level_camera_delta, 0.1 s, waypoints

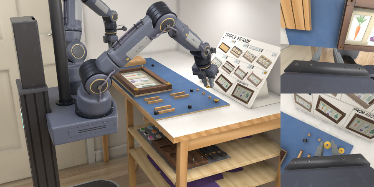R 313 577 1563, 28 88 37, 80 0 -60, 23. L -178 532 1984, 0 100 0, 39 0 -92, 39. Camera 653, -1 37 93, 100 3 0

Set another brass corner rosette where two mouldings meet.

R460480550500501500477 L500501501500500500500
